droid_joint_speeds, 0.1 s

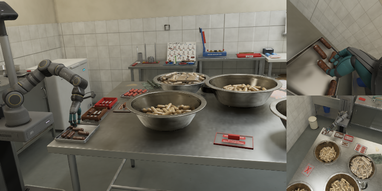R joints -51 53 -72 91 14 62 78, 510 -83 914, 0 0 -100, -4 -100 0, 25, tips 13 20 105, 18 58 106, 3 58 105. Torso joints 493. Base. Camera 1177 -1162 1433, -25 92 -30, 97 25 -6

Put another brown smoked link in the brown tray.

[0.02, 0.10, 0.11, 0.08, 0.06, -0.15, 0.07, 0.69, 0.000, 0.000, 0.000, 0.000, 0.000, 0.000, 0.000, 0.000, 0.000, 0.000, 0.000, 0.000, 0.00]
